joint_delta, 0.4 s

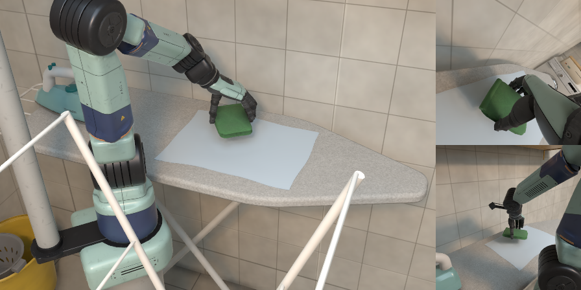R joints -78 -13 -42 133 -55 42 82, 353 128 938, 0 0 -100, 99 -16 0, 83, tips 15 -2 125, 20 96 126, 4 95 126, -13 94 122, -28 95 107. Camera -118 -987 1699, 29 76 -58, 92 -38 -3

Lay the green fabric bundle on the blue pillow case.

R557560475464523545592485t499506501i500498500m500496500r501498500l500499500
